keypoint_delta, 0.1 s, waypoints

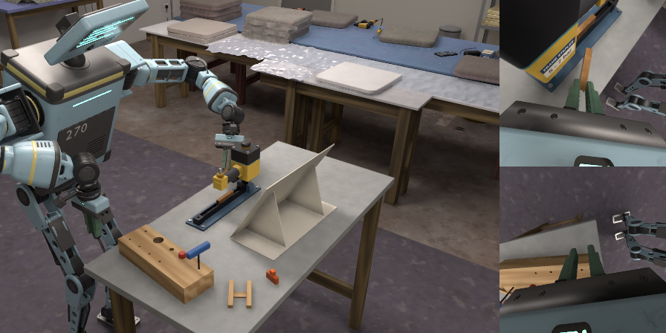R -435 903 1239, 0 100 0, -81 -1 58, 20. L -68 967 1753, -9 77 -63, -99 0 14, 12. Base. Camera 1042, 1 48 88, 100 -2 0

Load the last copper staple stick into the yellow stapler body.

R499500500503500501503500501 L471489491529498491520498502 B500500500
